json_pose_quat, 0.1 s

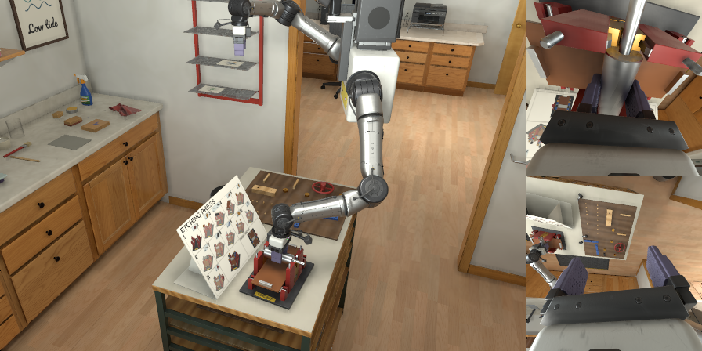R 544 -87 699, 0 0 -100, 0 -100 0, 94. L 344 572 117, 3 0 -100, 38 93 1, 40. Base. Camera 345 1841 1195, 4 -86 -50, -100 -5 1
{"right": {"position": [0.544, -0.087, 0.699], "rotation": [0.000, 1.000, 0.000, 0.000], "gripper": 0.094}, "left": {"position": [0.344, 0.572, 0.117], "rotation": [0.013, 0.192, 0.981, 0.004], "gripper": 0.040}, "base": [0.000, 0.000, 0.000]}

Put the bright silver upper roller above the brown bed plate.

{"left": {"position": [0.345, 0.572, 0.108], "rotation": [0.004, 0.192, 0.981, 0.005], "gripper": 0.000}}
